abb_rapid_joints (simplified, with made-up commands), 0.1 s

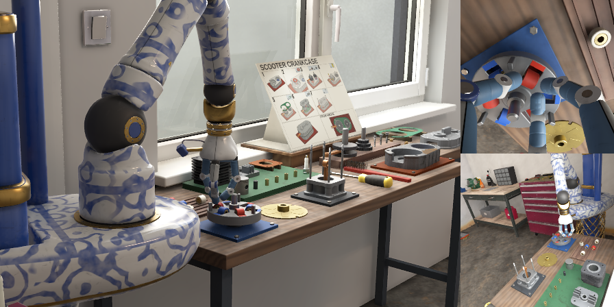R joints -22 35 20 113 -19 35 1, 393 269 68, 0 1 -100, 60 80 1, 19, tips 0 -28 145, 10 7 146, -11 7 146. Torso joints 494. Base. Camera -354 -1316 567, 43 88 -22, 90 -44 1
MoveAbsJ [-22.0,35.1,20.4,112.7,-19.2,35.3,1.3], v10, fine, tool0;
g_MoveTo 19.0;
Set_thumb [0.0,-27.7,145.3];
Set_index [10.1,6.9,146.2];
Set_middle [-10.6,6.7,146.0];
Set_torso [494.0];
Set_base [0.0,0.0,0.0];

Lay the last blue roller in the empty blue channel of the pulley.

MoveAbsJ [-18.9,33.6,24.0,111.7,-14.2,36.7,0.1], v150, fine, tool0;
g_MoveTo 22.8;
Set_thumb [0.0,-31.6,146.3];
Set_index [11.1,6.9,146.2];
Set_middle [-11.5,6.7,146.0];
Set_base [-0.1,0.0,0.0];
